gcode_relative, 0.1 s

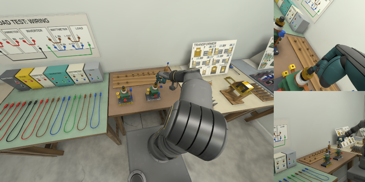R 401 -59 178, 22 21 -95, 85 44 29, 0, tips 17 37 68, 15 38 104, 5 37 62. Base. Head -10 52. Camera 13 145 613, 61 -11 -79, -17 -99 0

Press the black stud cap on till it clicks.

G91 G1 X-0.2 Y0.4 Z3.7 A-1.1 B1.7 C0.0 S0.0
